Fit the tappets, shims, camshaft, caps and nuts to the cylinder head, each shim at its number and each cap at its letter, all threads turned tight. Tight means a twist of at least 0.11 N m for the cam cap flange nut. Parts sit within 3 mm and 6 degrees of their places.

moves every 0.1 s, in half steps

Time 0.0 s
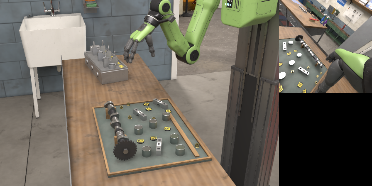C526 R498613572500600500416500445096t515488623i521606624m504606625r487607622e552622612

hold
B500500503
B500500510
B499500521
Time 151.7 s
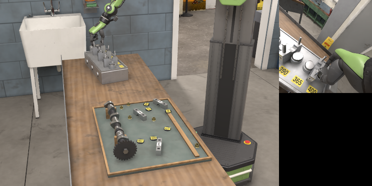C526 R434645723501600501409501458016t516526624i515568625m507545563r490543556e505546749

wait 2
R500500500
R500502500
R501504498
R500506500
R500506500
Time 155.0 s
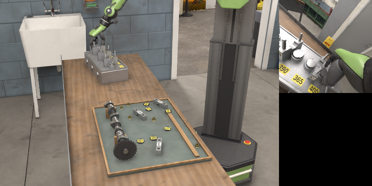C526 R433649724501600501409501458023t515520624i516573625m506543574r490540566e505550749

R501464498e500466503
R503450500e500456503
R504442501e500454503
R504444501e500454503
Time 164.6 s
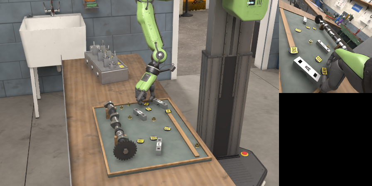C526 R503671581500600500434500425024t516520607i517574608m506543575r490540566e504560634

R501514498500484500500
R503510500
hold
R498504499500500500500
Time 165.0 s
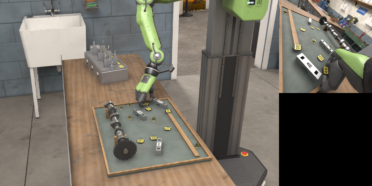C526 R503673581500600500440500420023t516521606i517574608m506543575r490540566e504565641

R498504499t501504500i500496500
Rt501505500i500495500
Ri500495500
Ri501495500
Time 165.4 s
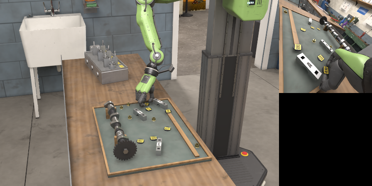C526 R503673581500600501440501420019t517523606i517569608m506543575r490540566e504565640

Ri501495500
Rt501503500i501495500
Rt500503500i500495500
Rt500504500i500495500
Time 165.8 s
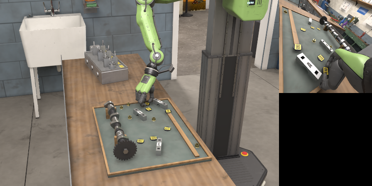C526 R503673581500600501440501420014t517525606i518564608m506543575r490540566e504565641

Rt499500500i500499499
Rt500503499i501497498m500500499r500500499
Rt500505498i501495497m500500497r500500497
Rt500506497i501493497
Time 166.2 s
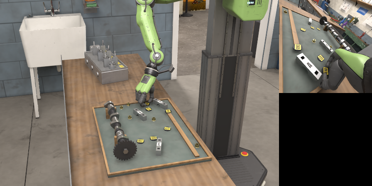C526 R503673580500600500440500420013t517526607i518564608m506543574r490540565e504565641

Rm500500497r500500497
Rm500500497r500500497
Rm500500497
Rm501500497r500500497
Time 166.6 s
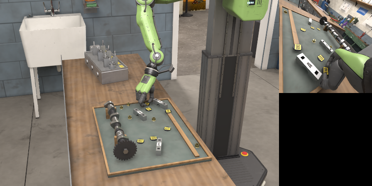C526 R503673580500600500440500420013t517526607i518565608m506543570r490540561e504566641

hold
Rm500500497r500501497
R499492502e500492503
R499476502m500500497r500501498e500476503
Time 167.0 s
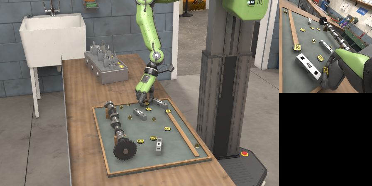C526 R503672580500600500440500420013t518526607i517565608m506543566r490541558e504565641

R500460500t499504498i501493497m500500497r500501498e500456494
R502446501t499501499i501495498m500501498r500501499e498438475
R502442501i501496498m500501500r500501500e499432470
R500448500m500501502r500500502e500444487
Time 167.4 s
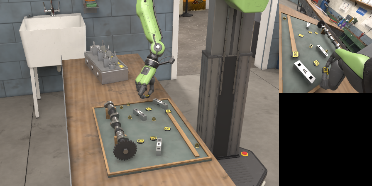C526 R503662580499600501439501421014t517526607i518565608m506544564r490542557e504553638

R499450502e500452497
R499452504m500500502e500456503
R500460503e500472521
R500476503e501492533
